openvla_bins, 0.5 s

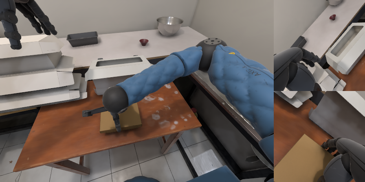R -83 112 485, 3 78 62, -16 -61 77, 96, tips 17 -23 117, 30 118 117, 6 119 118, -19 118 114. L -275 -149 290, -1 73 68, -7 68 -73, 96, tips 17 13 122, 29 -106 123, 6 -107 125, -18 -107 121. Camera 1168, 0 -67 -74

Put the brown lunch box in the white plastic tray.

128 133 132 154 125 131 255 128 128 128 128 128 128 128 128 128 128 128 128 128 128 128 128 128 128 255 128 128 128 128 128 128 128 128 128 128 128 128
